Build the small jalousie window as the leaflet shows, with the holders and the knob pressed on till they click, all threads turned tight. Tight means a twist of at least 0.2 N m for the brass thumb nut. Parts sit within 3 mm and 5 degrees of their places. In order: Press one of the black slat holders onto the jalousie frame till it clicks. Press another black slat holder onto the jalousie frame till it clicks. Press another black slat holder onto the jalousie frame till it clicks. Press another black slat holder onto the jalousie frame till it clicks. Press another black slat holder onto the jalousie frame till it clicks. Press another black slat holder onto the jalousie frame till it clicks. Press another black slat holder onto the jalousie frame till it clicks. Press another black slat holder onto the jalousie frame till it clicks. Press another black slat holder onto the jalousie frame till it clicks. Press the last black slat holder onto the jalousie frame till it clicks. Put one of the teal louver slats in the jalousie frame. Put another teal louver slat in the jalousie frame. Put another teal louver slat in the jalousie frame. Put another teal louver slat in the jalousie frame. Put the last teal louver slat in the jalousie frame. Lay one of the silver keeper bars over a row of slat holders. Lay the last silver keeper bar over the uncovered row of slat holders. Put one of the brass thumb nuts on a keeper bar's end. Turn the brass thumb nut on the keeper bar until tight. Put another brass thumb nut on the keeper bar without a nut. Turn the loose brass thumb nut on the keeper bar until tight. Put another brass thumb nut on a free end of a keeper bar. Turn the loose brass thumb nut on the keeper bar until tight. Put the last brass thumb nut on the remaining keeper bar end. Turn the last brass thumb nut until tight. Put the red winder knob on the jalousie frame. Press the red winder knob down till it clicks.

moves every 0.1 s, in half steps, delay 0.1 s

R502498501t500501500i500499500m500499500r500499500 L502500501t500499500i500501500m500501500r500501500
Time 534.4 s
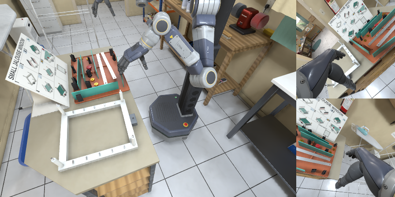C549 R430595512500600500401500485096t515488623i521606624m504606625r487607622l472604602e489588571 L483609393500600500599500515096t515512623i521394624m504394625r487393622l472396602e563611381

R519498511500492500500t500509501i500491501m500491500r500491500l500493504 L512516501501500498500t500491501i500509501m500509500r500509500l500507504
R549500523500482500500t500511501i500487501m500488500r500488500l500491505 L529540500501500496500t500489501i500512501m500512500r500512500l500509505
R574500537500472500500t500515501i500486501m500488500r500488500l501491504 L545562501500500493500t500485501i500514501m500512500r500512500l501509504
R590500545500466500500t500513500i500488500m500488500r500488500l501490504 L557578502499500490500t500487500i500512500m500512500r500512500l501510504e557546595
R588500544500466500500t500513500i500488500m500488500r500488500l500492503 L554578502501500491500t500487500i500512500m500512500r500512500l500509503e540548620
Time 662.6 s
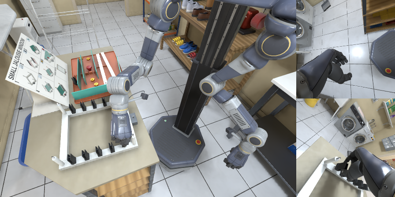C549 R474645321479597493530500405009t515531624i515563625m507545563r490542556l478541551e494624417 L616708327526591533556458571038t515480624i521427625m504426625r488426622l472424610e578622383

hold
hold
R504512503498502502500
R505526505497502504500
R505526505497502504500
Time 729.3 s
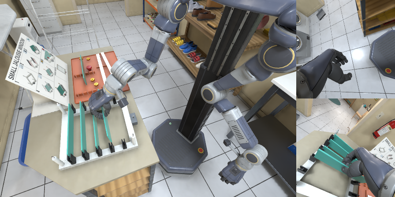C549 R453631343499600504405500470000t515539624i524553625m507554625r491540560l480538556e499622412 L605708309531591529567458560038t515480624i521427625m504426625r488426622l472424610e577622370

hold
R500498504
hold
hold
hold
R502502502504502508500
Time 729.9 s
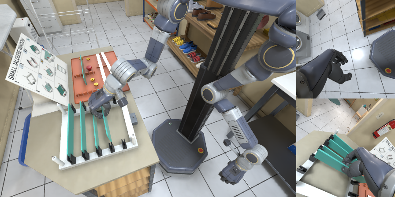C549 R453631343499600504405500470000t515539624i524553625m507554625r491540560l480538556e499622412 L605708309531591528567458560038t515480624i521427625m504426625r488426622l472424610e577622370

R504506500506504514500
R504512500506504512500
R504516500504504508500
R504520502
R502520502
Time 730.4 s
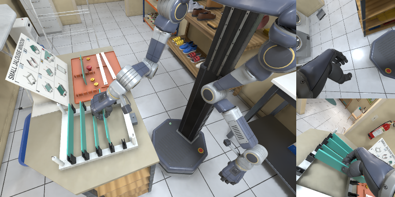C549 R453634343491599509404493473000t515539624i524553625m507554625r491540560l480538556e501623412 L605708309531591528567458560038t515480624i521427625m504426625r488426622l472424610e577622370

R502514498500500502500
R504508496
R504506496498500500500
R502506498496500498500
R500508502492500498500
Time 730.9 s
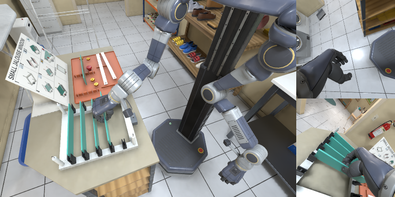C549 R453638342491599508404493473000t515539624i524553625m507554625r491540560l480538556e503624414 L605708309531591528567458560038t515480624i521427625m504426625r488426622l472424610e577622370

R500508506490500498500
R502504504494500498500
hold
hold
hold
R500510504
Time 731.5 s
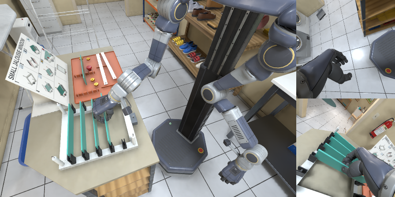C549 R453640343492600503404493473000t514539624i524553625m507554625r491540560l480538556e505625415 L605708309531591528567458560038t515480624i521427625m504426625r488426622l472424610e577622370

R500522506
R500528506
R500526504
R502516502
R502504502
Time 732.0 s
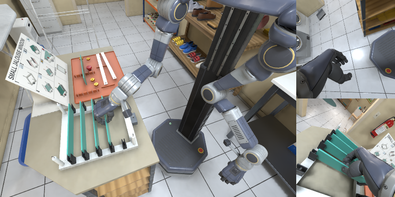C549 R453646343492600503404493473000t515539624i524553625m507554625r491540560l480538556e508626418 L605708309531591528567458560038t515480624i521427625m504426625r488426622l472424610e577622370

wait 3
Rt502511496i499494498m499495497l500499501
Rt501504499i500498499m500498499
Rt500499500i500501500m500501500l500501500
Rt500498500i500502500m500502500l500501499
Rt500497500i500503500m500503500
Rt500496500i500504500m500504500
Rt500495500i500506500m500506500r500500502l500500502
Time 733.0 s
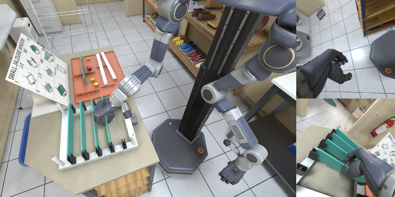C549 R453646343492600503404493473007t515535624i524557625m507558625r490540559l479538556e508626418 L605708309531591528567458560038t515480624i521427625m504426625r488426622l472424610e577622370

Rt500497500m500504500r500500504l500500503
hold
Rr500500504
Rl500501501
hold
R502494502r499500502
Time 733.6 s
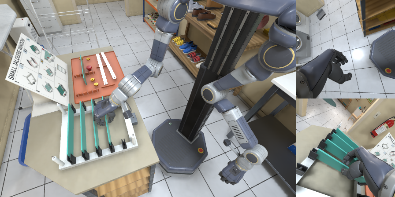C549 R453646343492600503404493473015t515532624i524561625m507562625r491540565l479539559e508626418 L605708309531591528567458560038t515480624i521427625m504426625r488426622l472424610e577622370

R500468502
R496442510r500500501
R481440538500500498500
R463454571500498498500
R448478597498498498500
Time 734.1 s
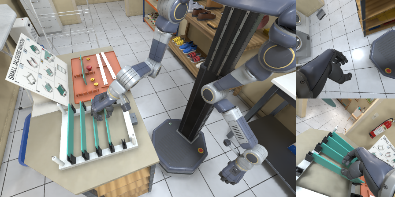C549 R450635349492600503404493473015t515532624i524561625m507562625r490540566l478539559e506626418 L605708309531591529567458560038t515480624i521427625m504426625r488426622l472424610e577622370

R440498609498498498500
R438508613500496498500
R438508613500496498500
R438508613498498498500
R438508611498498498500
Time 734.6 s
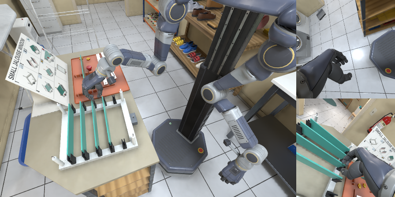C549 R433635378495600501405495470015t515532624i524561625m507562625r490540566l478539559e513627425 L605708309531591528567458560038t515480624i521427625m504426625r488426622l472424610e577622370

R440508611500496498500e482496516
R440506613500496498500
R438506613500498498500
R438508611500498498500
R440508611500498498500
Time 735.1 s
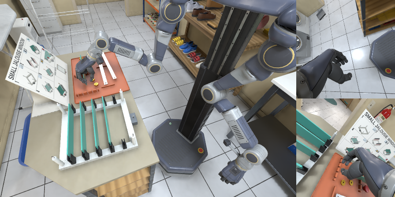C549 R415638409497600500405498468015t515532624i524561625m507562625r490540566l478539559e505625429 L605708309531591528567458560038t515480624i521427625m504426625r488426622l472424610e577622370

R440506611498498498500
R440506613498496498500
R440506613
R440506609500498500500
R444506601500498500500
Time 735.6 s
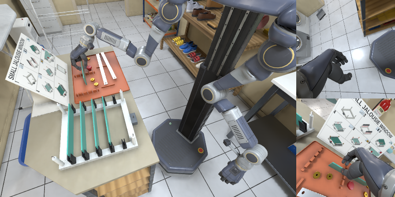C549 R398640440500600499406499465015t515532624i524561625m507562625r490540566l478539559e489618439 L605708309531591528567458560038t515480624i521427625m504426625r488426622l472424610e577622370

R461514575500498500500
R477522546
R492516520
R500504504
hold
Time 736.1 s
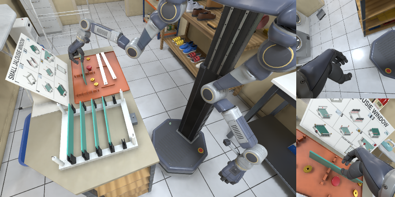C549 R390644455500600498407500464015t515532624i524561625m507562625r490540566l478539559e483612443 L605708309532591528567458560038t515480624i521427625m504426625r488426622l472424610e577622370

hold
hold
hold
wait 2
R504496498
hold
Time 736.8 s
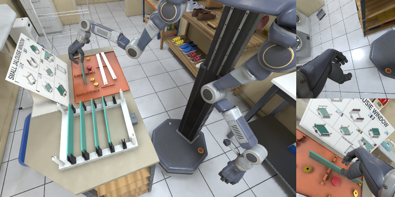C549 R390644454500600498407499464015t515532624i524561625m507562625r490540566l478539559e483613443 L605708309532591528567458560038t515480624i521427625m504426625r488426622l472424610e577622370

R504498498500500498500
hold
hold
R506522502
R508546504
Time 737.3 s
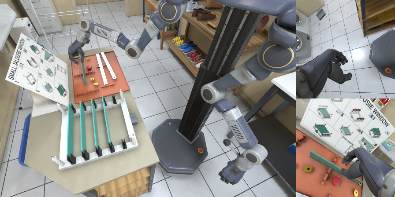C549 R390644454501600498407500464015t515532624i524561625m507562625r490540566l478539559e483612443 L605708309532591528567458560038t515480624i521427625m504426625r488426622l472424610e577622370

R506552504
R502542502
R502524500500500502500
hold
R504498500
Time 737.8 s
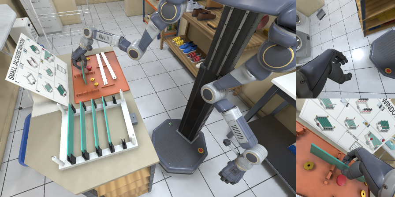C549 R390656455501600498407500464015t515532624i524561625m507562625r490540566l478539559e485614442 L605708309532591528567458560038t515480624i521427625m504426625r488426622l472424610e577622370

hold
Rt500503500i500495500m500496500
Rt500504500m500495500
R502498500i500494500m500495500
Rt500504501i500494500m500494500
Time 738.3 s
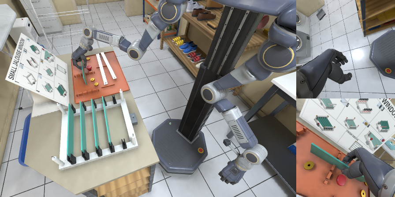C549 R391656455501600498407500464007t515535624i524557626m507557625r490540566l478539559e485614442 L605708309532591528567458560038t515480624i521427625m504426625r488426622l472424610e577622370

Rt500503500i500494500m500495500
Rt500504500m500494500
Rt501504499i499497499m499498499
Rt501510496i498495497m499497497r500500498l501500498
Rt502517494i498493497m499495496r500500497
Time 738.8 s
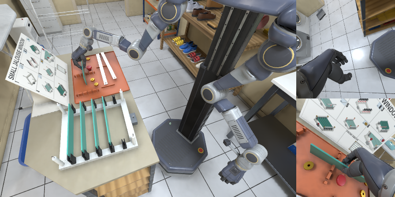C549 R391655455500600498407500464002t515537625i524553626m506553626r490540566l479539559e485614442 L605708309532591528567458560038t515480624i521427625m504426625r488426622l472424610e577622370

Rt502517494i498493497m499494497l501500497
Ri498492497m499493497r500500497
Rr500500497l501500497
Rm500492496
Rr500500497l500500498
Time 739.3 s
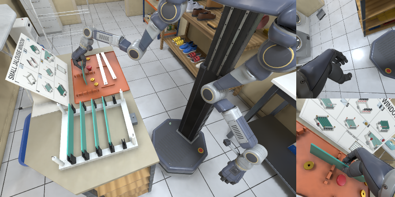C549 R391656455500600498407500464000t515538624i524553626m506553625r491540561l480539555e485614442 L605708309532591528567458560038t515480624i521427625m504426625r488426622l472424610e577622370

Rr500500497l500500498
Rl501499502
Rl501499502
hold
Rl501499502
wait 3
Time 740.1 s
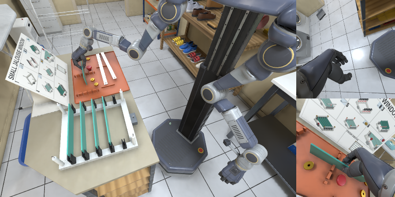C549 R391656455500600498407500464000t515538624i524553626m507553625r491540559l480537557e485614442 L605708309532591528567458560038t515480624i521427625m504426625r488426622l472424610e577622370

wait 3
R502466500e498496510
R504432498
R510410492
R520408478
R539426449500502500500
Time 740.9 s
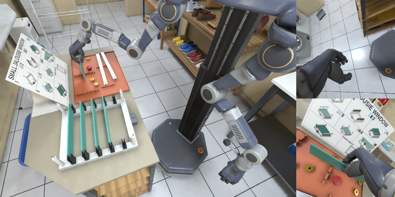C549 R392639453500600498407499464000t515538624i524553626m507553625r491540559l480537557e484613443 L605708309532591528567458560038t515480624i521427625m504426625r488426622l472424610e577622370

R559452421502502500500
R572472403
R576482397
R578486397502502500500
R578488397
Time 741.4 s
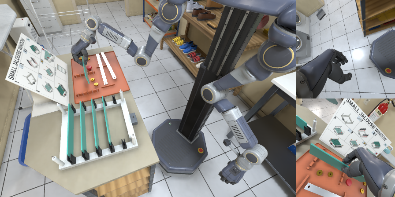C549 R410631428499600500406499466000t515538624i524553626m507553625r491540559l480537557e497623434 L605708309532591528567458560038t515480624i521427625m504426625r488426622l472424610e577622370

R578488397
R576486397500502500500
R576486397
R576486397502500500500
R576486397502500500500
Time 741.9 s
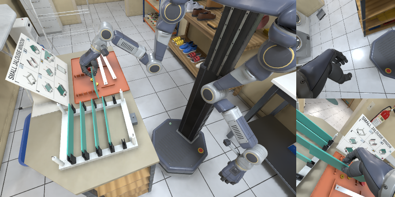C549 R431627399499600502406499467000t515538624i524553626m507553625r491540559l480537557e510627427 L605708309532591528567458560038t515480624i521427625m504426625r488426622l472424610e577622370

R576486397
R576488399500502500500
R576488399502502500500e486496490
R576486399e468494485
R574488401
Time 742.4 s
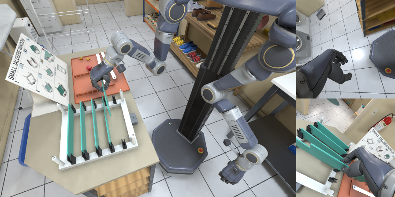C549 R452624371498600503405499468000t515538624i524553626m507553625r491540559l480537557e510627423 L605708309531591528567458560038t515480624i521427625m504426625r488426622l472424610e577622370

R569504409500502500500
R559520421
R537538451
R516548482
R504532500
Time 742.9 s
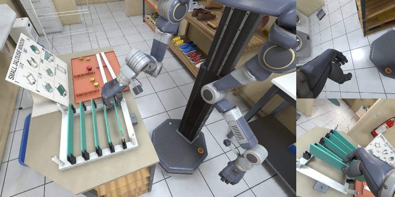C549 R464631353498600504405499469000t515538624i524553626m507553625r491540559l480537557e509627420 L605708309531591529568458560038t515480624i521427625m504426625r488426622l472424610e577622370

R500510504500500500500
hold
hold
hold
hold
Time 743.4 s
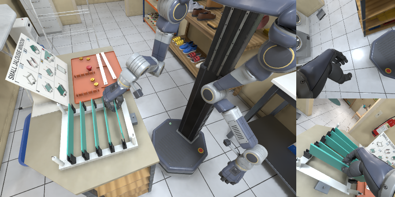C549 R464633354498600504405500469000t515538624i524553626m507553625r491540559l480537557e510627420 L605708309531591529567458560038t515480624i521427625m504426625r488426622l472424610e577622370

hold
R502498504
R500498504
hold
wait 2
R502508500500502504500
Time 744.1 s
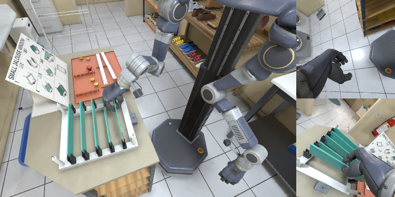C549 R464633354498600504405500469000t515538624i524553626m507553625r491540559l480537557e510627421 L605708309531591528567458560038t515480624i521427625m504426625r488426622l472424610e577622370

R504518498498504506500
R504522498
R504520500
R502516498
R502512496
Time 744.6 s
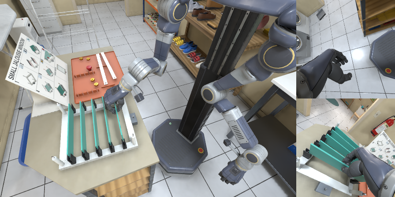C549 R464637353496600503404497471000t515538624i524553626m507553625r491540559l480537557e514628423 L605708309531591528567458560038t515480624i521427625m504426625r488426622l472424610e577622370

R502508496498500500500
R504508500496500500500
R502510504492500498500
R502510504490500498500
hold
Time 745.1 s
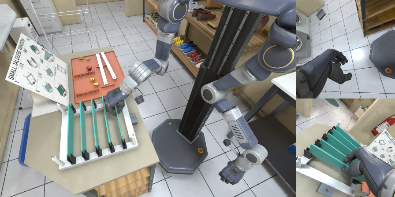C549 R464641353497600499404497471000t514538624i524553626m507553625r491540559l480537557e519628425 L605708309531591528567458560038t515480624i521427625m504426625r488426622l472424610e577622370

R502500500
hold
hold
R502510502
R502522504
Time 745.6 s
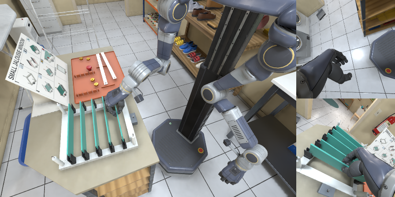C549 R464642353497600498404496471000t514538624i524553626m507553625r491540559l480537557e520628426 L605708309532591528567458560038t515480624i521427625m504426625r488426622l472424610e577622370

R502528504
R500526502
R500516502
hold
hold
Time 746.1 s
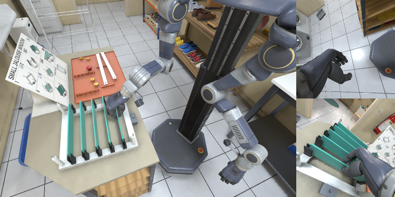C549 R464648353497600498404496471000t515538624i524553626m507553625r491540559l480537557e523628427 L605708309531591528567458560038t515480624i521427625m504426625r488426622l472424610e577622370

R502500502t502512496i498494498m499494497l500499501
Rt500504499i499498499m500498499
Rt500499500i500501500m500501500l500501500
Rt500498500i500502500m500502500l500501499
Rt500497500i500503500m500503500
Rt500496500i500504500m500504500l501500500
Rt500488500i500513500m500512500r500500502l500500501
Rt501488500i500514500m500514500r499501505l500501502
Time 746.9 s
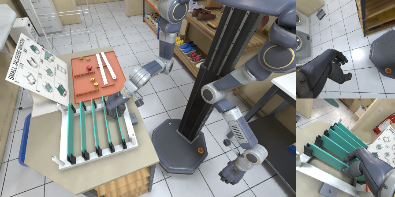C549 R464648353497600498404496471007t514535624i524557626m507557625r491540558l479538556e523628427 L605708309531591529567458560038t515480624i521427625m504426625r488426622l472424610e577622370

Rl500501502
Rr500500504l500501502
Rr500500502
Rr500500502
Rr500500502
hold
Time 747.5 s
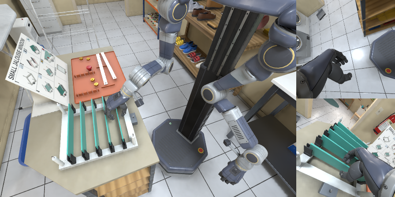C549 R464648353497600498404496471033t515523624i524570626m507571625r490540565l479539559e523628427 L605708309531591528567458560038t515480624i521427625m504426625r488426622l472424610e577622370

R500492502
R500466502
R500440504
R492426520500500498500
R483426544
R471456578500498498500
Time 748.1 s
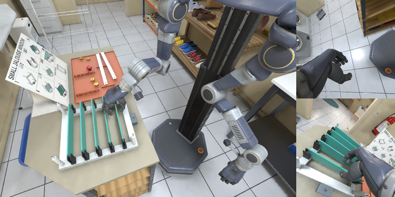C549 R462635356497600498404497471033t515523624i524570626m507571625r490540566l479539559e517628424 L605708309531591529567458560038t515480624i521427625m504426625r488426622l472424610e577622370

R460492607
R456510617502498500500
R454514617502496500500
R452516617
R452516617502498500500
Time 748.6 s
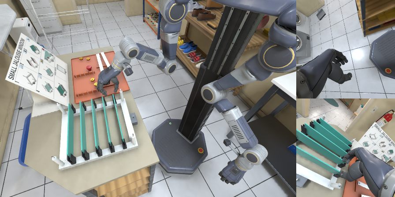C549 R452633382498600498405498469033t515523624i524570626m507571625r490540566l479539559e529628427 L605708309531591528567458560038t515480624i521427625m504426625r488426622l472424610e577622370

R454518617502498500500
R454516617
R454516617502498500500
R456516617502496500500
R454516617
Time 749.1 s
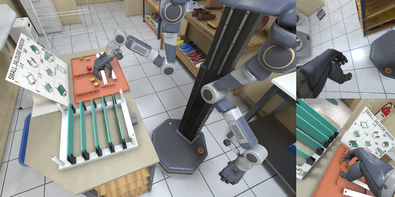C549 R439638414499600499405499468033t515523624i524570626m507571625r490540566l479539559e528628425 L605708309531591528567458560038t515480624i521427625m504426625r488426622l472424610e577622370

R454514615502498500500e438496521
R456514615502498498500e434492531
R456516617
R456518613502498500500
R460522601
